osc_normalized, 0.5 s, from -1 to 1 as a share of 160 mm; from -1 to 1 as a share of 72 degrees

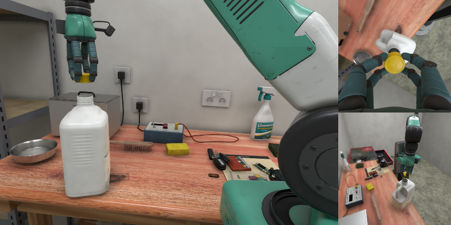R 491 -345 324, 0 0 -100, -55 83 0, 29, tips 19 -22 146, 18 23 146, -18 20 146, -18 -21 146. Camera 269 215 381, -3 -97 -26, -100 2 4

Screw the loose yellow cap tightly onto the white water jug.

[0.001, -0.012, -0.144, 0.000, 0.000, 0.000, 0.79, 0.000, 0.000, 0.000, 0.006, 0.001, 0.001, 0.006, -0.004, -0.005, 0.006, -0.002, 0.001]
